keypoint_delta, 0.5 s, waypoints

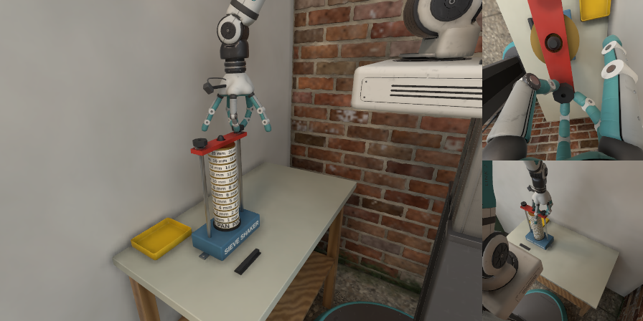R -17 197 778, 0 100 -1, 18 1 98, 31, tips 0 -23 145, 94 -30 144, 18 19 146, -9 21 145, -90 -29 145. Base. Camera 543, -2 37 93, 100 4 0

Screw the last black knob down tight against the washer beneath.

R499500501503501514498501483t501518490i500500500m482487489r502483492l500499500 B500500500
